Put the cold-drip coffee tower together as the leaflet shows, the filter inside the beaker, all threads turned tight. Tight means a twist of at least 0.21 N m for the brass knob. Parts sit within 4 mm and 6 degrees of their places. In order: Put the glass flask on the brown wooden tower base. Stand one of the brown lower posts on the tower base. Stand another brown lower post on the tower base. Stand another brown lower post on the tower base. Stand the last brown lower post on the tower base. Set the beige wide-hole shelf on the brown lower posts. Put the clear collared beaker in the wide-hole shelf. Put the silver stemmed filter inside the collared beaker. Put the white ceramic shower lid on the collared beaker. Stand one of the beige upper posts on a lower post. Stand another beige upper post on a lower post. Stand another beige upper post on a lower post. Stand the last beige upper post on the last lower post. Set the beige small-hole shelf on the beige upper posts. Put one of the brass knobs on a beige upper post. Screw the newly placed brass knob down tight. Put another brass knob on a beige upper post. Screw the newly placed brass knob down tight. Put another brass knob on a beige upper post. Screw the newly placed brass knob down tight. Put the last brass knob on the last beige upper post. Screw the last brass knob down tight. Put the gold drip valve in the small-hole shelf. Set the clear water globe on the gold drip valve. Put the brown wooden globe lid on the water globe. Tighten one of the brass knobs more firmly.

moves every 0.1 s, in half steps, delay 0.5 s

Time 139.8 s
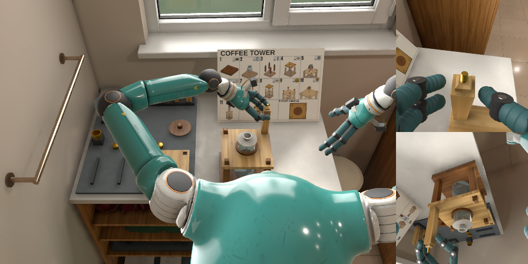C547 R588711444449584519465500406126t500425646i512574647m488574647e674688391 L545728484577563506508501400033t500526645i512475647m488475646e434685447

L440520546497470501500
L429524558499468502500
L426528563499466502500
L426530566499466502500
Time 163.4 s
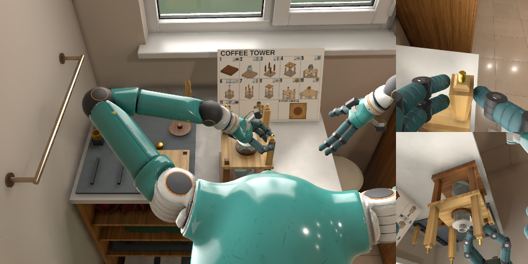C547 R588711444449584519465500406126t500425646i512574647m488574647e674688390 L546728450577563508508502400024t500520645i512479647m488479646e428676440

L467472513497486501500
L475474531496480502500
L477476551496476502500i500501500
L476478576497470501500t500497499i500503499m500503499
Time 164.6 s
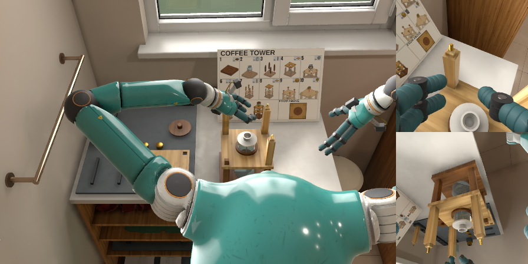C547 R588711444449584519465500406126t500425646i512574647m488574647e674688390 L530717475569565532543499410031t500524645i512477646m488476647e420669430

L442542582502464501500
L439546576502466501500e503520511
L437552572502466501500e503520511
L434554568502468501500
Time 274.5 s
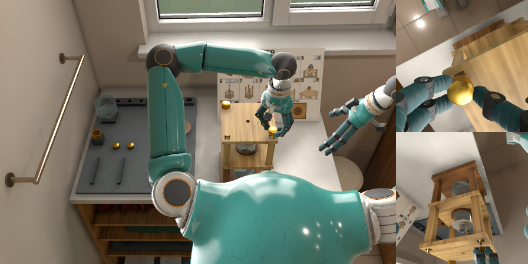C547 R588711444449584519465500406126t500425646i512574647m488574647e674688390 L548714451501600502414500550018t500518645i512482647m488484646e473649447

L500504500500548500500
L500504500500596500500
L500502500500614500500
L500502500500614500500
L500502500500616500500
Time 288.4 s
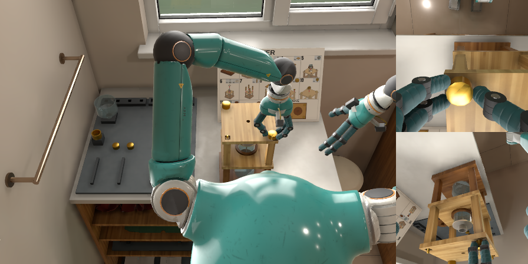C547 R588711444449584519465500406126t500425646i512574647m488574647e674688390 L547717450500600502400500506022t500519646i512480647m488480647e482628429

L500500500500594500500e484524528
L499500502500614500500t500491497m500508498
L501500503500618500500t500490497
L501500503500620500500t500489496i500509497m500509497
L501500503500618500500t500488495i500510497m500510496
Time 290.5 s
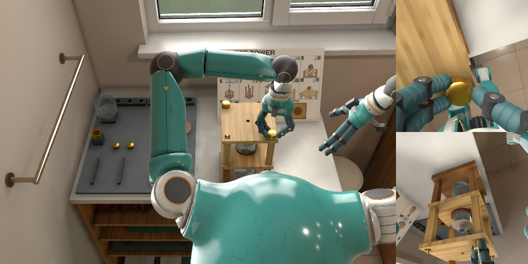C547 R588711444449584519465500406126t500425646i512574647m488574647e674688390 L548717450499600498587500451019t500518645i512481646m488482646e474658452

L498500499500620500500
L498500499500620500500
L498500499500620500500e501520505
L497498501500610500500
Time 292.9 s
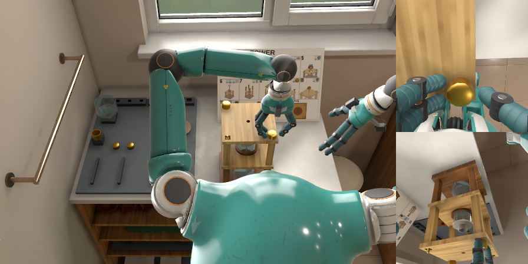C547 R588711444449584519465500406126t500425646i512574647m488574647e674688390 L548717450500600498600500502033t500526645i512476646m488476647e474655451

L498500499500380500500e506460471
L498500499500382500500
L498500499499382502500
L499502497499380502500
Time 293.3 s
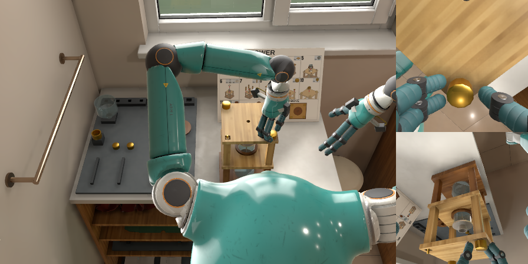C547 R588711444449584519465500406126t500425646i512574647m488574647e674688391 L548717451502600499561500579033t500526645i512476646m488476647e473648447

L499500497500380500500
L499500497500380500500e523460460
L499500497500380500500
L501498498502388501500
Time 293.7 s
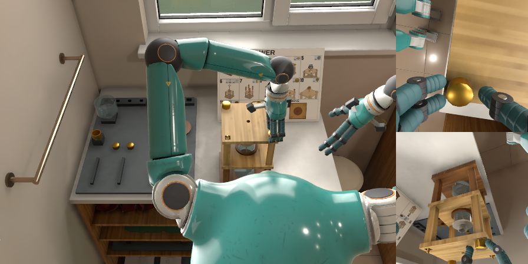C547 R588711444449584519465500406126t500425646i512574647m488574647e674688390 L547717450502600501477500597033t500526645i512476646m488476647e474640441

L500500500500432500500
L500500500500476500500
hold
hold
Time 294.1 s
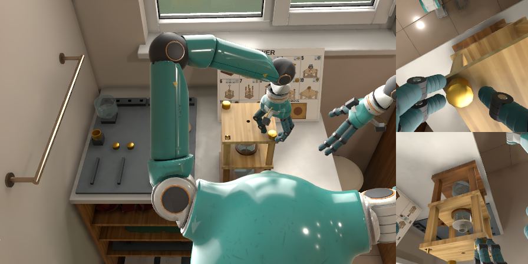C547 R588711444449584519465500406126t500425646i512574647m488574647e674688390 L547717450501600502409500542033t500526645i512476646m488476647e479632434

Lt500497500i500503500m500503500
Lt500496499i500502500m500504499
Lt500498500i500502500m500502500
Lt500496499i500503499m500504499
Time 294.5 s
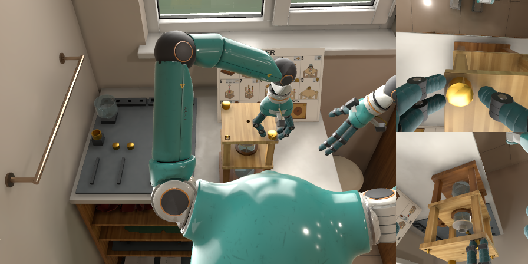C547 R588711444449584519465500406126t500425646i512574647m488574647e674688390 L547717450500600502400500501033t500526645i512476646m488476647e483628429

Lt500498500i500503500m500503500
Lt500496500i500504500m500505500
Lt500497501i500503501m500504500
Lt500499500i500504500m500499500
Lt500499499i500501499m500502499
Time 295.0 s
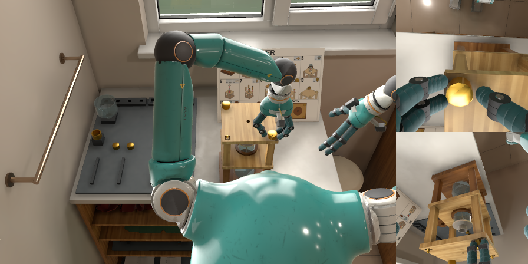C547 R588711444449584519465500406126t500425646i512574647m488574647e674688390 L547717450500600502400500502027t500522645i512478646m488479647e483628428

Lt500494497i500504498m500506498
Lt500491497i500506498m500508498
hold
L500498500500508500500
L499500502500550500500
L499500502500594500500i500506498
L501500503498614499500
L500500504500620500500t500492497i500507498m500507498
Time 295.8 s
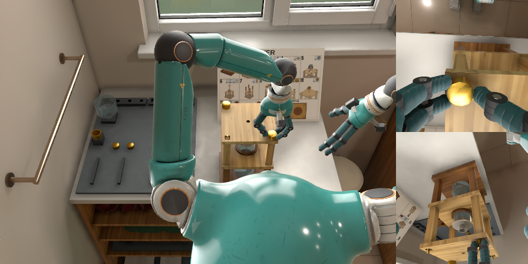C547 R588711444449584519465500406126t500425646i512574647m488574647e674688390 L547717450500600502400500502020t500519645i512481646m488482646e483628429

L501500503500620500500t500491496i500508497m500508497
L502500501500620500500t500489496i500509497m500509497e484534530
L501500503500620500500
L501500503500618500500m500509497
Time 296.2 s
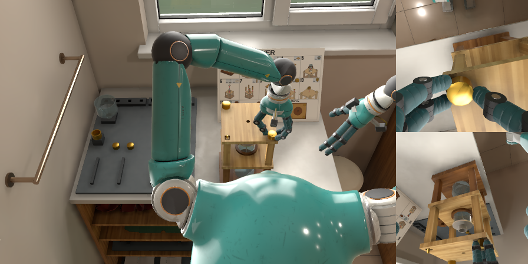C547 R589711444449584519465500406126t500425646i512574647m488574647e674688390 L547717450500600502407499537020t500519645i512481646m488482646e480631432

L502500501500620500500
L502500501500620500500e496534523
L502500501500618500500
L503500499500618500500
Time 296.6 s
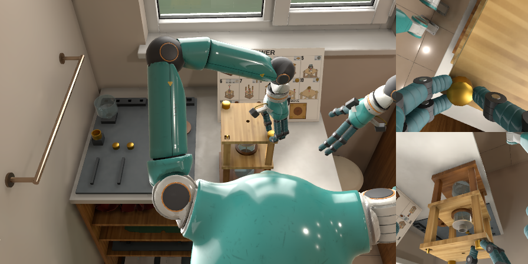C547 R588711444449584519465500406126t500425646i512574647m488574647e674688390 L547717450502600501471500596019t500518644i512482646m488483646e475639440

L503500499500618500500
L501500498500620500500e502528517
L501500498500620500500
L501500498500618500500
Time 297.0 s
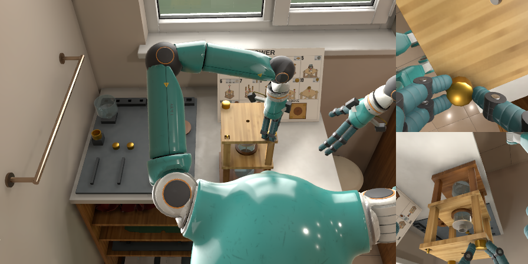C547 R588711444449584519465500406126t500425646i512574647m488574647e674688390 L548717450502600499557500582019t500518645i512482646m488483646e473647446

L499500497500620500500e505528512
L498500499500620500500
L499500497500620500500
L499500497500620500500
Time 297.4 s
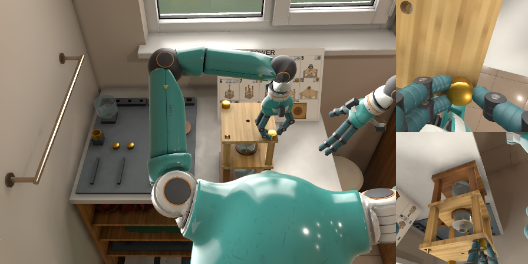C547 R588711444449584519465500406126t500425646i512574647m488574647e674688390 L548718450500600498600500507019t500518645i512482646m488483646e474654450

L498500499500620500500e504522509
L498500499500620500500
L498500499500620500500
L497500501500618500500
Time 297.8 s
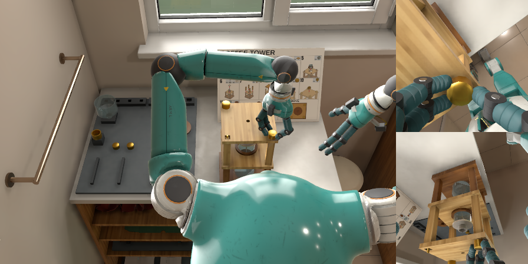C547 R588711444449584519465500406126t500425646i512574647m488574647e674688390 L548718450499600499568500427019t500518645i512482646m488483646e474661453

L497500501500618500500e501520505
L499500502502610501500t500492498i500507498m500507498
L499500502500570500500t500497499i500502499m500502499
L500500500499526502500t500501500i500499500m500499500
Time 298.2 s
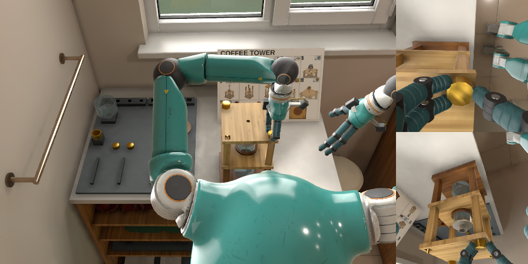C547 R588711444449584519465500406126t500425646i512574647m488574647e674688390 L548718449498600500485500401019t500518645i512482646m488483646e475667456

Lt500502500i500498500m500498500
L500500500t500503500i500497500m500497500
Lt500504500i500496500m500496500
hold
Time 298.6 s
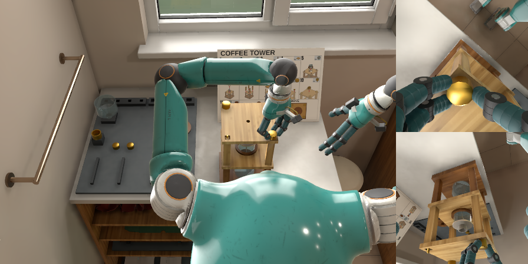C547 R588711444449584519465500406126t500425646i512574647m488574647e674688390 L547718450499600502415500448019t500519645i512482646m488483646e475672457

Lm500497500
L500500500500492500500t500502500m500498500
L501500498500450500500i500499500m500498500
L503498499500406500500
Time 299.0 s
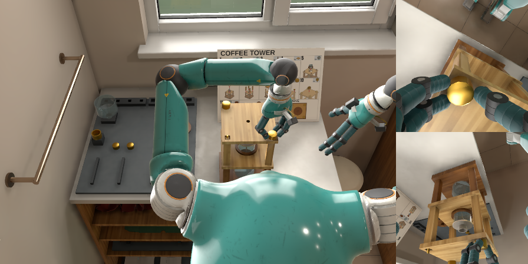C547 R588711444449584519465500406126t500425646i512574647m488574647e674688390 L547718450498600502409499458024t500521645i512480646m488480647e476672458

L503498499500384500500
L503500499500380500500e496470491
L502500501500380500500
L502498501500382500500
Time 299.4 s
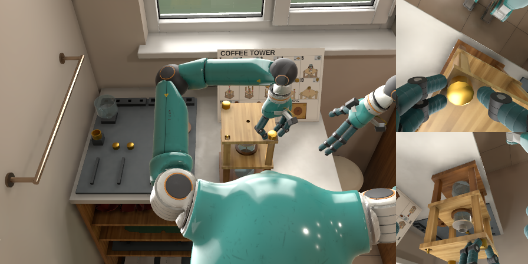C547 R588711444449584519465500406126t500425646i512574647m488574647e674688390 L547718450498600502410499456031t500524645i512476646m488477647e475672458

L502500501500382500500
L501500503500380500500e495470488
L501500503500380500500
L501498503500380500500
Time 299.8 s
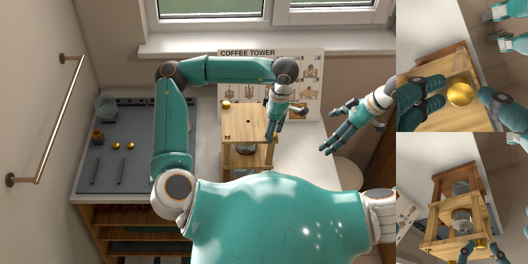C547 R588711444449584519465500406126t500425646i512574647m488574647e674688390 L548718449498600500469499405033t500525645i512476646m488475647e476668456

L499500502500382500500
L499500502502382501500
L499500502500382500500e497464482
L499500502500380500500
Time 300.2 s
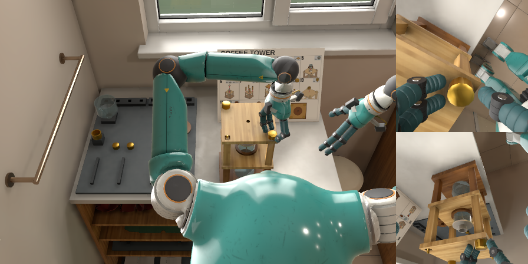C547 R588711444449584519465500406126t500425646i512574647m488574647e674688390 L548718450498600498554499416033t500525645i512476646m488475647e475662454

L497500501500380500500
L497500501500382500500
L497500501500382500500
L498500499500380500500e505460473
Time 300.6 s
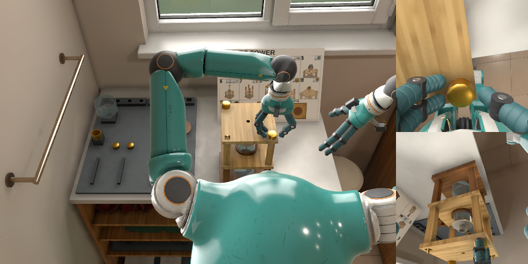C547 R588711444449584519465500406126t500425646i512574647m488574647e674688390 L548718450500600498599500490033t500525645i512476646m488475647e474656451

L498500499500380500500
L498498499500380500500
L498502499499380502500
L499500497500380500500
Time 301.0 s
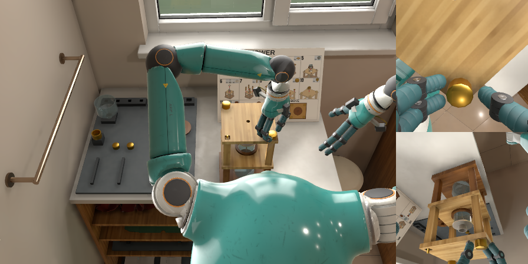C547 R588711444449584519465500406126t500425646i512574647m488574647e674688390 L548718451502600499570500571033t500525645i512476646m488475647e473649447

L499500497500382500500e521460464
L499500497500382500500
L499500497500380500500
L499500497500388500500
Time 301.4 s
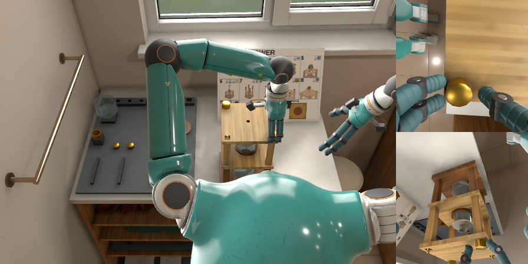C547 R588711444449584519465500406126t500425646i512574647m488574647e674688390 L547717451502600501488500599033t500525645i512476646m488475647e474641441

L501500498500430500500
hold
L499500502500496500500
hold
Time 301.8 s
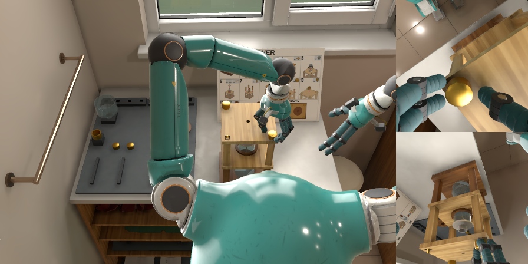C547 R588711444449584519465500406126t500425646i512574647m488574647e674688390 L547718450501600502415500552033t500525645i512476646m488475647e478632434

hold
L501498498t500498500i500503500m500503500
L499496497t500497500i500502500
Li500503500m500503500
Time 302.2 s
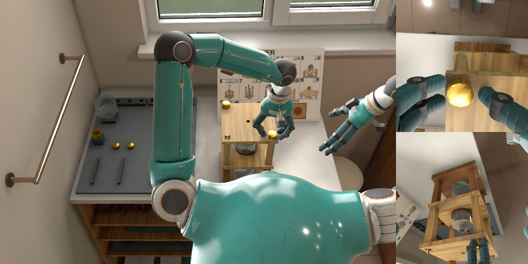C547 R588711444449584519465500406126t500425646i512574647m488574647e674688390 L547718450500600502400500501033t500525645i512476646m488475647e482628429

Lt500496500i500504500m500505500
Lt500496500i500504500m500505500
Lt500496500i500504500m500505500
Lt500496500i500504500m500500499
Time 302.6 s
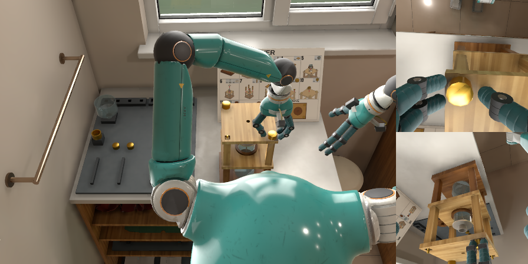C547 R588711444449584519465500406126t500425646i512574647m488574647e674688390 L547717450500600502400500501031t500525645i512477646m488477647e482628429

Lt500499500i500501500m500502499
Lt500494498i500504499m500506498
Lt500489496i500508497m500511497
Lt500490496m500510497
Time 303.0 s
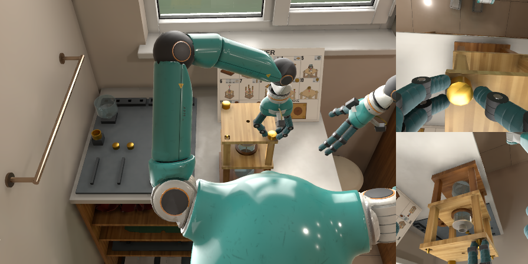C547 R588711444449584519465500406126t500425646i512574647m488574647e674688390 L547717450500600502400500501023t500520645i512480646m488480647e482628429

L500500500500508500500i500508497m500510497
L499500502500548500500t500490496
L499500502500590500500
L500502504500610500500m500510497
L500500504500614500500t500489496i500509497m500511497
L501500503500614500500t500487495i500510497m500512496
L501500503500614500500m500513496e487534530
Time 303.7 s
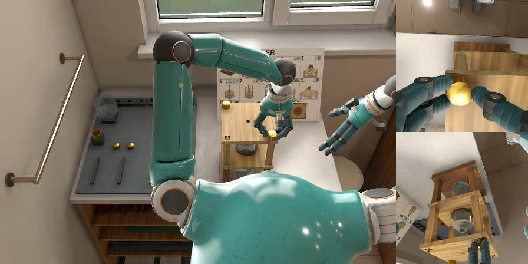C547 R588711444449584519465500406126t500425646i512574647m488574647e674688390 L547717450500600502400500504019t500518645i512482646m488482646e482628429

L501500503500614500500
L501500503500614500500
L501500503500614500500
L502500501500614500500e497532521
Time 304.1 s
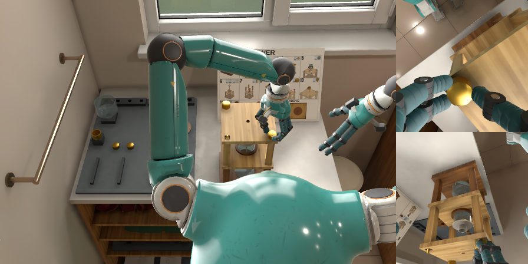C547 R588711444449584519465500406126t500425646i512574647m488574647e674688390 L547717450501600502430500571019t500518645i512482646m488482646e477635437

L503500502500614500500
L503500502500614500500
L503502499500614500500
L503500499500614500500e502528517
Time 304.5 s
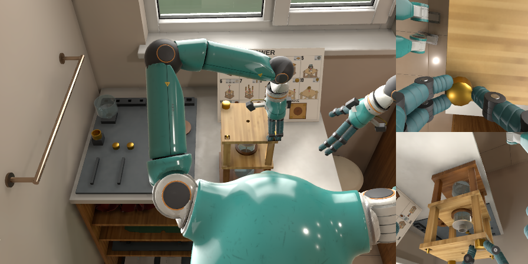C547 R588711444449584519465500406126t500425646i512574647m488574647e674688390 L547717450502600500508500600018t500518645i512483646m488482647e473643443

L503500499500616500500
L501500498500616500500
L501500498501614498500e504526514
L501500498500606500500
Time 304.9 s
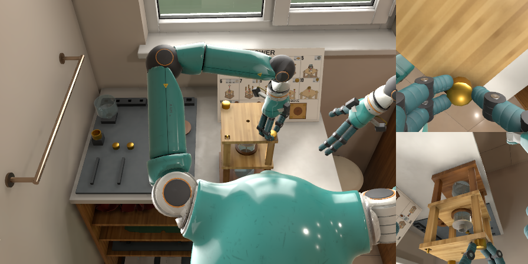C547 R588711444449584519465500406126t500425646i512574647m488574647e674688390 L548717451501600498580500559018t500518645i512483646m488482647e473651448

L500500500500568500500
hold
L500500500500504500500
hold
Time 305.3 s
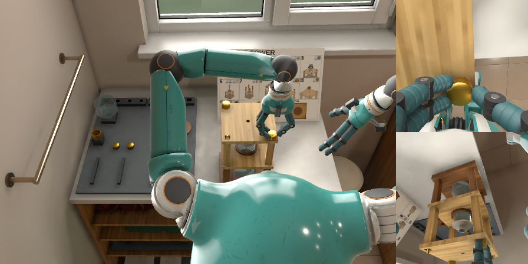C547 R588711444449584519465500406126t500425646i512574647m488574647e674688390 L548717450499600498597500477018t500518645i512483646m488482647e474657452

Lt500483493i500512496m500515495
Lt500473486i500520491m500523490
L500500500500502500500t500470483i500523489m500526488
L500500500500512500500t500469483i500523489m500526488
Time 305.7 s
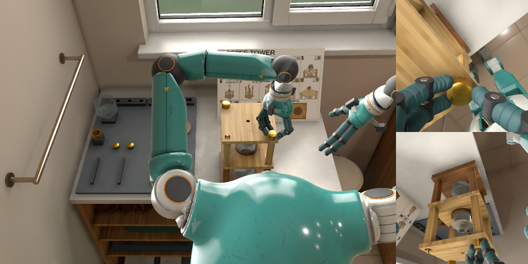C547 R588711444449584519465500406126t500425646i512574647m488574647e674688390 L548717450499600498574500433018t500518645i512483646m488482647e475661454

L500500500500528500500
L500500500500560500500
L498500499500586500500e501516505
L498500499498584499500
L500500500500566500500
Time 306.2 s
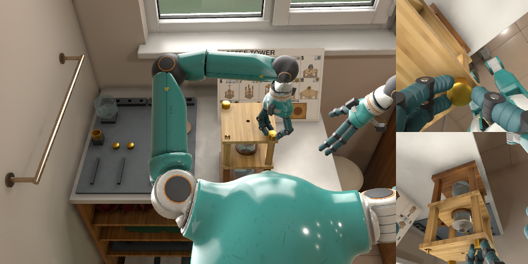C547 R588711444449584519465500406126t500425646i512574647m488574647e674688390 L548717450499600498574500432017t500517645i512484646m488483646e475661454

L500500500500552500500
L500500500500544500500
L500500500498540499500
L500500500500536500500
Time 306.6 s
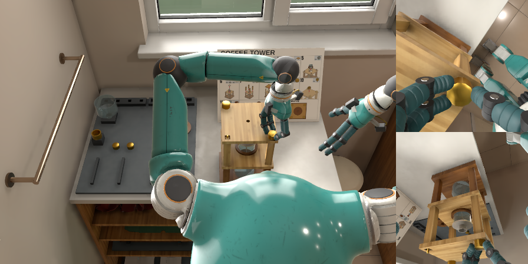C547 R588711444449584519465500406126t500425646i512574647m488574647e674688390 L548718450498600499541500409017t500517644i512484646m488483646e475663455

L500500500500530500500
L500500500500526500500
L499500502500522500500
L499500502500520500500
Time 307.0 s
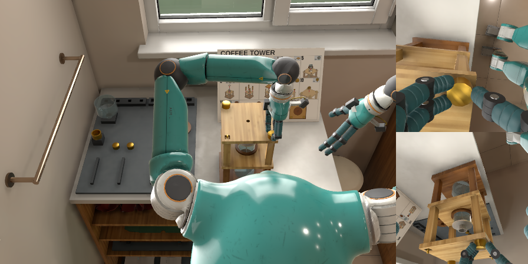C547 R588711444449584519465500406126t500425646i512574647m488574647e674688390 L548718449498600500500500400017t500517644i512484646m488483646e476666456

L500500500
hold
hold
L500500500500514500500e498496499
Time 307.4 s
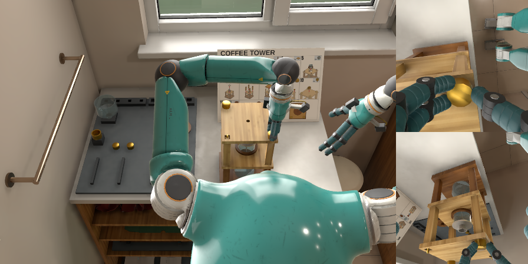C547 R588711444449584519465500406126t500425646i512574647m488574647e674688390 L548718449498600500478500403017t500517644i512485645m488482646e476668456

L500500500500526500500
L500500500498526499500
L500500500498522499500
L499500502500518500500
